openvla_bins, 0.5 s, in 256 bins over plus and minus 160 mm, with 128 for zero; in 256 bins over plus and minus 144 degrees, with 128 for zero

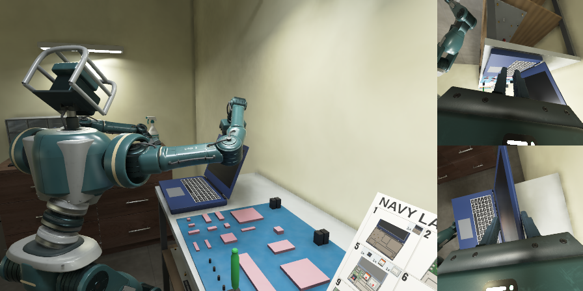R 48 -19 1225, -17 74 65, 94 -9 34, 45. L -327 73 1395, 56 77 -31, 78 -37 50, 15. Base. Camera 490, -1 -98 -21

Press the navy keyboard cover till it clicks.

123 126 126 128 128 128 103 128 128 128 128 128 128 34 128 128 128
